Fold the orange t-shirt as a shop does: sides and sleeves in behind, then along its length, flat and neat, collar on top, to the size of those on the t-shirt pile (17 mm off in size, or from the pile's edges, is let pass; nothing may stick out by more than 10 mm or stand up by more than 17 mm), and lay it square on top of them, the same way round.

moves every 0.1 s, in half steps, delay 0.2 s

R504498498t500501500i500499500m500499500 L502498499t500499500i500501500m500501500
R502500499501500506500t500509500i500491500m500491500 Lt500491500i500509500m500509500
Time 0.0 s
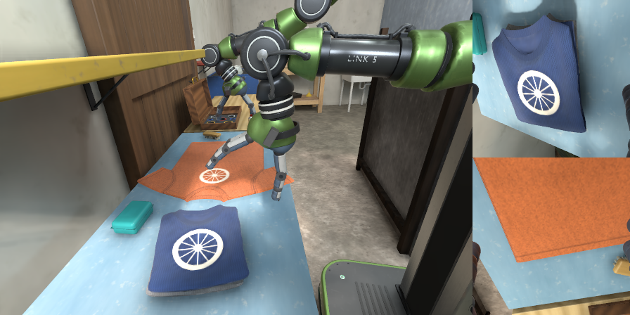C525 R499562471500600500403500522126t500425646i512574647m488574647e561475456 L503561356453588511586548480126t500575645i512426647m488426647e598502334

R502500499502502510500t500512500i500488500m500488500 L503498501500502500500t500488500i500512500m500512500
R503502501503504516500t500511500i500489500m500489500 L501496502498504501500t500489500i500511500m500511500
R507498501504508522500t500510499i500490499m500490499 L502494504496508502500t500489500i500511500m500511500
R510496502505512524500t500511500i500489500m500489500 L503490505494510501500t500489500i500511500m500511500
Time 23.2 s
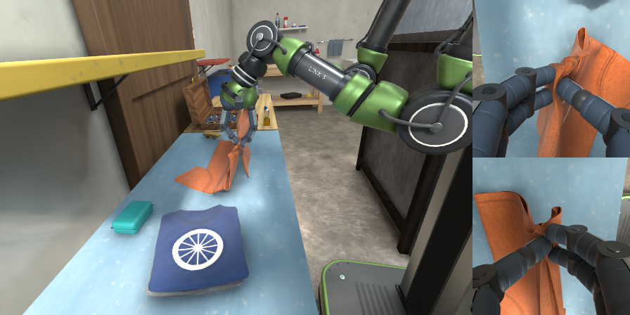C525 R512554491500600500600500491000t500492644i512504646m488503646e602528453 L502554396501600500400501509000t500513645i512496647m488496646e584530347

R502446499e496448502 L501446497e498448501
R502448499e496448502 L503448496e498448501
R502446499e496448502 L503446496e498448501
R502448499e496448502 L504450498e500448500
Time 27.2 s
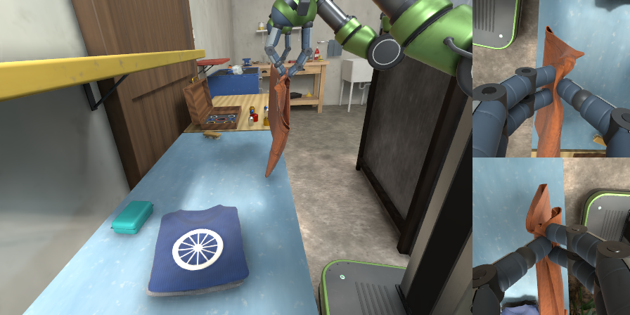C525 R543513488494600501599506491000t500492644i512504646m488503646e619511446 L533513393494600501401494509000t500513645i512496647m488496646e598511338

R548488495 L548488493
R546488494501500502500 L546490494501500502500
R541490494 L540490495
R535492495 L537494494
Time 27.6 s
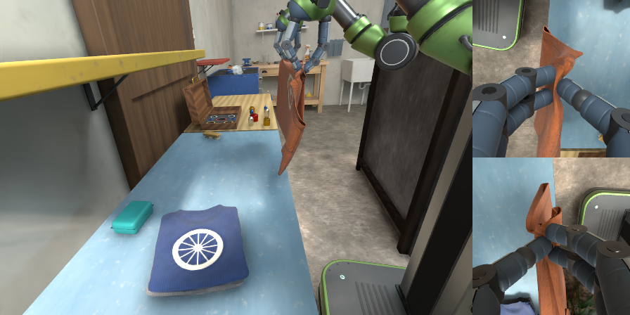C525 R551511488493600501599507491000t500492644i512504646m488503646e624511443 L542511393492600501401492508000t500513645i512496647m488496646e600511334

R530494497 L531494495
R523496498 L523496498
R517496499501500502500 L517496499501500502500
R513496499 L512498497
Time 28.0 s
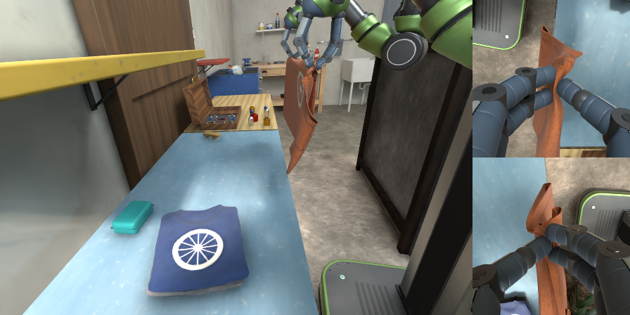C525 R556510487492600501599508491000t500492644i512504646m488503646e627511440 L547511392492600501401492508000t500513645i512496647m488496646e602511332

hold
hold
hold
hold
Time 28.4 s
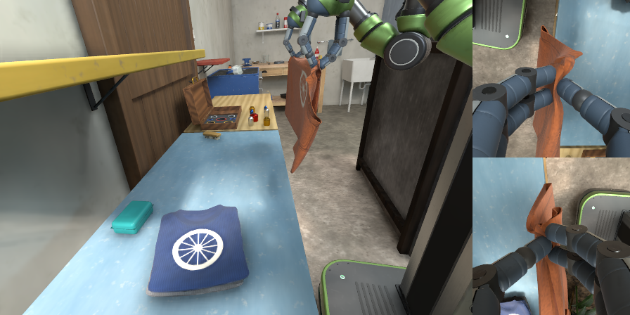C525 R557510487492600501599508491000t500492644i512504646m488503646e628511439 L548510392491600502401491508000t500513645i512496647m488496646e602511331

hold
hold
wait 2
R502502499 L504502498
R502512499e500512500 L504510498e498512501
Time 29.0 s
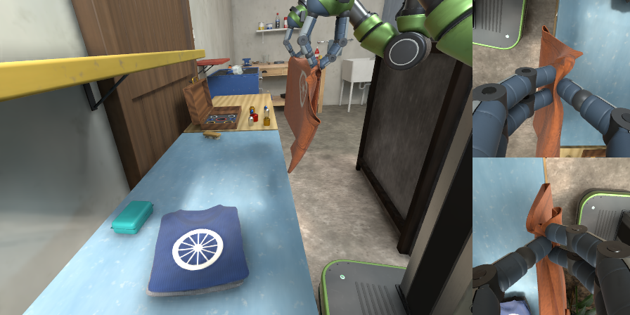C525 R557510487492600501599508491000t500492644i512504646m488503646e628511440 L548510392491600502401491508000t500513645i512496647m488496646e602511331

R502526499e500528500 L502524499e499528503
R504540498e498544501 L501540497e499544503
R502552499e502550499 L501552497e502550499
R502562499e506552495 L501564497e505552491
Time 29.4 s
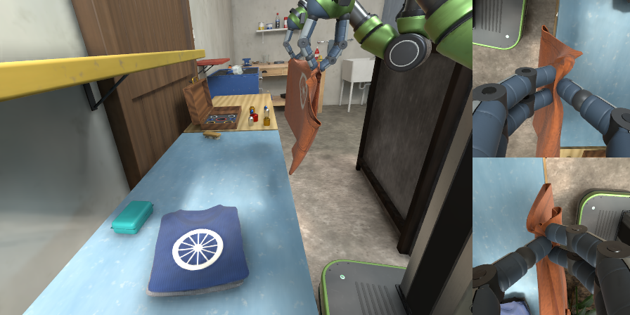C525 R557513487492600501599508491000t500492644i512504646m488503646e628515439 L548513392491600502401491508000t500513645i512496647m488496646e602515331

R502560499e506552495 L502562499e504552494
R503554496e503552496 L504556498e501552497
R504550498e500552500 L504550498e500552500
R502550499e498552501 L503550496e500552500
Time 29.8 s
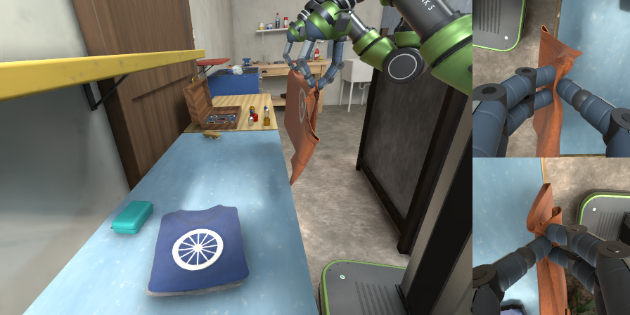C525 R557524487492600501599508491000t500492644i512504646m488503646e629524439 L548524392491600502401491508000t500513645i512496647m488496646e603524330

R502550499e498552501 L501550497e498552501
R502548499e498552501 L501550497e499552503
R502550499e500552500 L502552499e500552500
R502550499e498552501 L502550499e498552501
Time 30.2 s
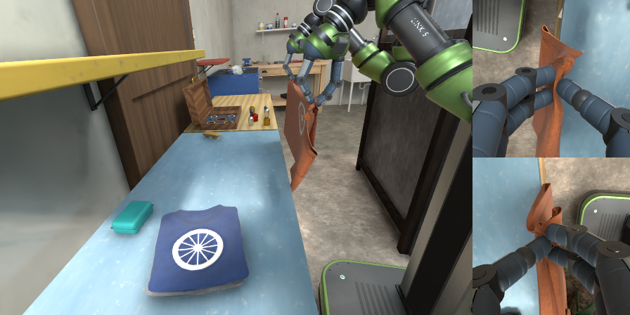C525 R557533487492600501599508491000t500492644i512504646m488503646e629533439 L548533392491600502401491508000t500513645i512496647m488496646e603533330

R502550499e498552501 L504550498e499552503
R502550499e498552501 L503548496e499552503
R502550499e500552500 L501550497e500552500
R502548499e498552501 L501548497e499552503
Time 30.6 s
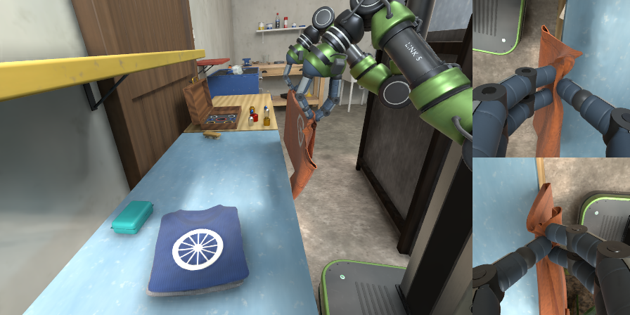C525 R557542487492600501599508491000t500492644i512504646m488503646e629543439 L548542392491600502401491508000t500513645i512496647m488496646e603543330

R502538499e493552508 L502540499e493552510
R502524499e493538508 L502524499e493538510
hold
hold
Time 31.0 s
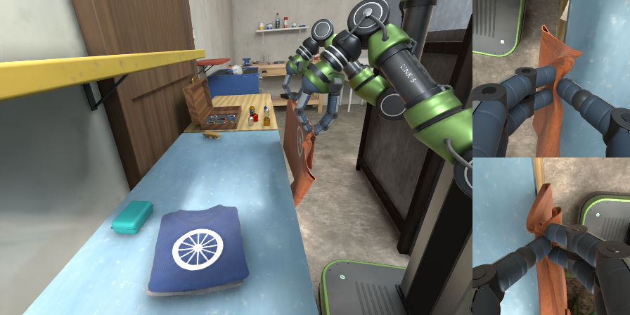C525 R557550487492600501599508491000t500492644i512504646m488503646e628551439 L548550392491600502401491508000t500513645i512496647m488496646e602551331

hold
hold
hold
hold
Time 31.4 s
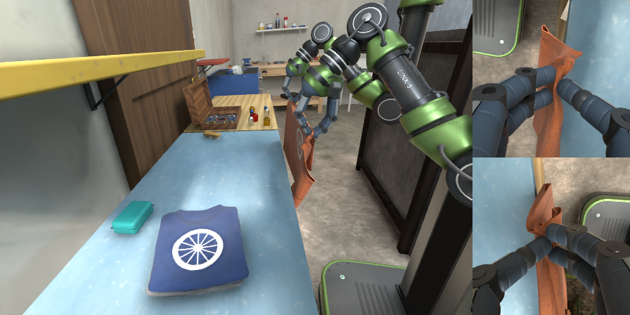C525 R557551487492600501599508491000t500492644i512504646m488503646e628552440 L548551392491600502401491508000t500513645i512496647m488496646e602552331

L501500497498500501500
R501498497
R497500499 L497500499497500499500
R493500499 L493502499
R489502501 L487502500
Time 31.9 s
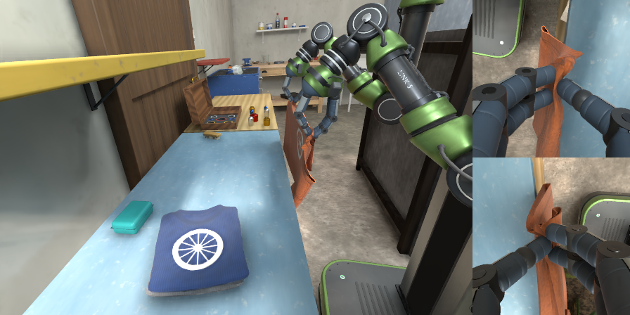C525 R557551487492600501599508491000t500492644i512504646m488503646e627552440 L548551392491600501401491508000t500513645i512496647m488496646e602552332

R485502501 L484504499
R480502500 L480502500
R476502500499500498500 L478504499502500499500
R472504502 L472504502501500497500
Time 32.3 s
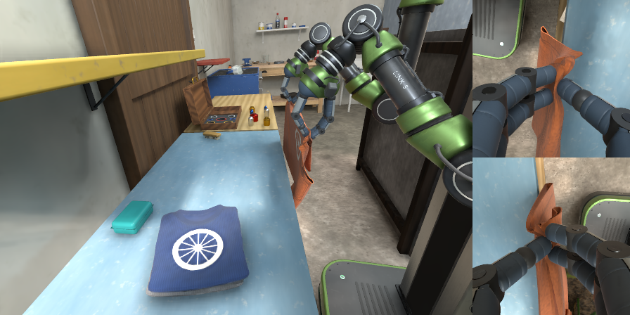C525 R555552487492600501599508491000t500492644i512504646m488503646e626552441 L546552392492600500401492509000t500513645i512496647m488496646e601552333

R470506501 L468506502
R466506503501500497500 L463506502499500498500
R461506503 L461508501
R457508502501500497500 L459508502499500498500
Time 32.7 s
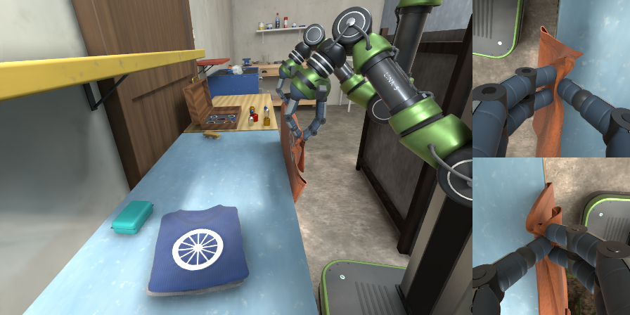C525 R550552488493600500599507491000t500492644i512504646m488503646e623552444 L540553393493600500401493509000t500513645i512496647m488496646e599552336

R453510502 L454510502
R451510503499500498500 L451510503501500497500
R449510504499500498500 L449512504
R449512504499500498500 L448512502501500497500
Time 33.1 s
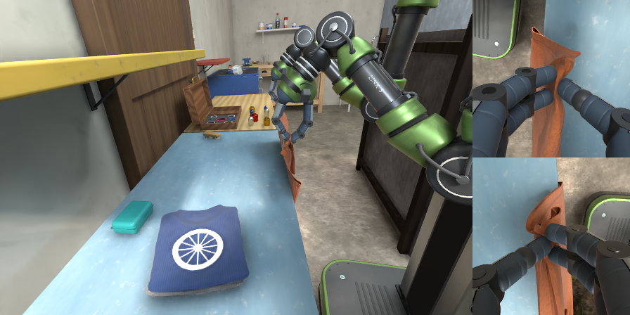C525 R542554488495600501599505491000t500492644i512504646m488503646e617551447 L533554393495600500400495509000t500513645i512496647m488496646e596552339

R448514502501500497500 L448514502
R449514504 L448516502499500498500
R448514502501500497500 L448516502499500498500
R449516504 L450516501
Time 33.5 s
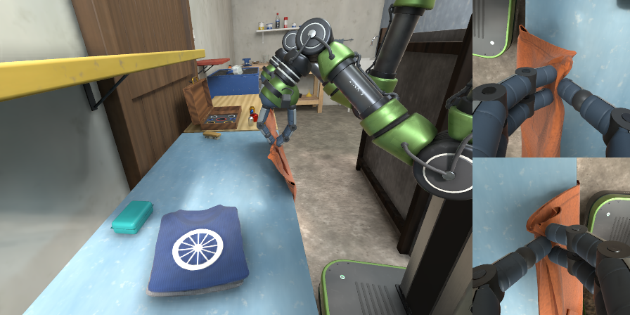C525 R532557489497600500600503491000t500492644i512504646m488503646e611550450 L523557394497600500400497509000t500513645i512496647m488496646e592551343

R451518503499500498500 L451518503501500497500
R451520503 L451520503
R451520503499500498500 L451520503
R451520503 L450522501500500500500
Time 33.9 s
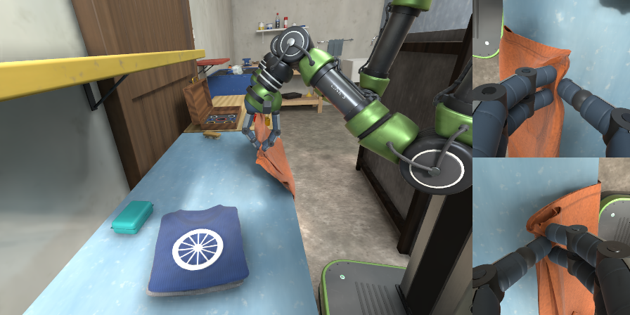C525 R523560490499600500600501491000t500492644i512504646m488503646e605549453 L514560395499600500400499509000t500513645i512496647m488496646e587550346

R453522502 L453522502
R453524502502500499500 L453524502499500498500
R453524502 L454524502
R453524504 L453524502
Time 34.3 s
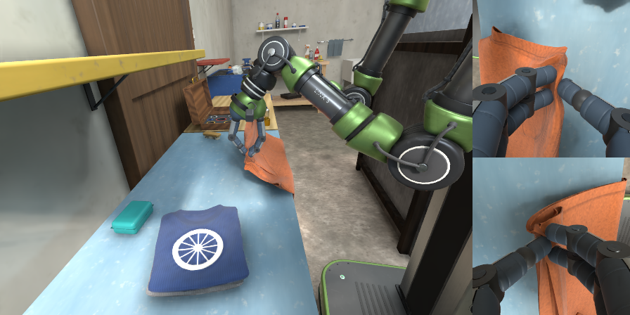C525 R514564491500600500600500491000t500492644i512504646m488503646e600547454 L505564396500600500400500509000t500513645i512496647m488496646e583549348

R453524504 L453526502
R453526504 L453526502
R454526502 L454526502
R454526502 L454526502
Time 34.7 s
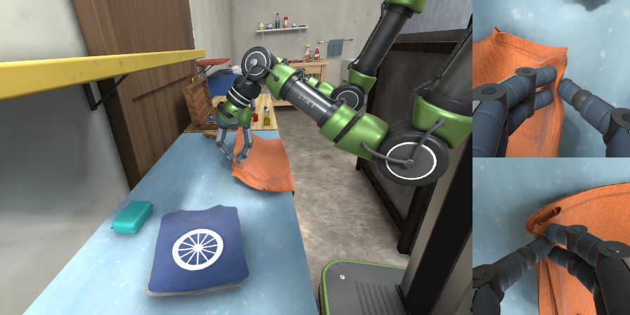C525 R506569492500600500600500492000t500492644i512504646m488503646e595546456 L496569397501600499400501509000t500513645i512496647m488496646e578548350

R455526503 L454526502
R453524504 L454526502
R453524504 L453526502
R453524502 L453526502
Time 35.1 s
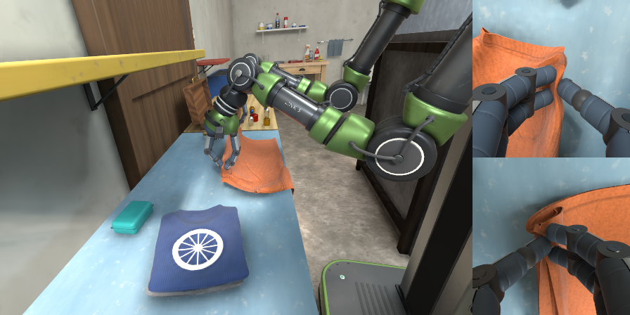C525 R497574492500600500600500491000t500492644i512504646m488503646e590543457 L488574397501600499400501509000t500513645i512496647m488496646e573546352

R454524502 L453524504
R453522502 L454524502
R453522504 L453522502
R452522505 L453522502
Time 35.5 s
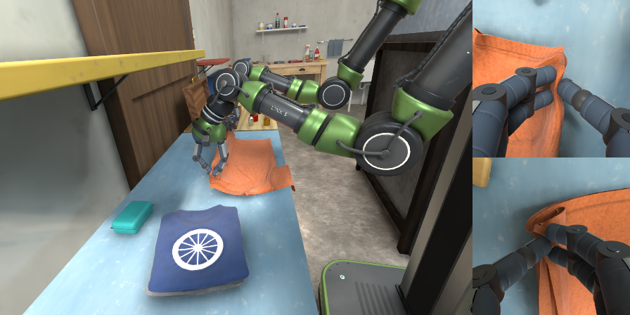C525 R489579493500600500600500492000t500492644i512504646m488503646e583540459 L479579398501600499400501509000t500513645i512496647m488496646e568544354

R453522502 L451520503
R453520502 L453520502
R454518502 L454518502
R457516502 L457518502
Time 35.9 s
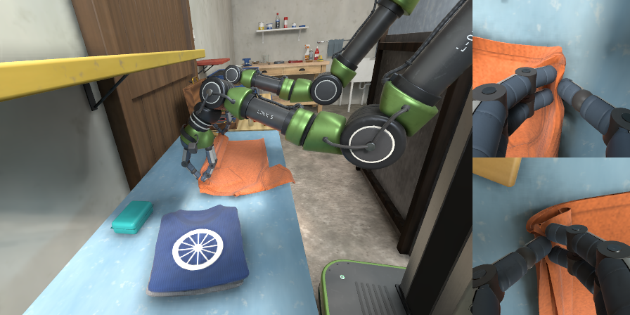C525 R480583494500600500600500492000t500492644i512504646m488503646e577536461 L471583399501600499400501509000t500513645i512496647m488496646e562541356

R460514503 L461516501
R464512504 L463514502
R466510503 L467512500
R471510500 L470510501
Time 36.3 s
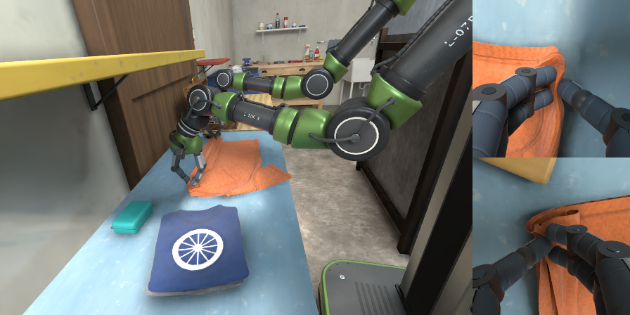C525 R472586495500600500600500492000t500492644i512504646m488503646e570531462 L463586399501600499400501509000t500513645i512496647m488496646e556537358

R476508500 L474508501
R478506501 L478506501
R483506501 L482506500
R485504501 L486504498
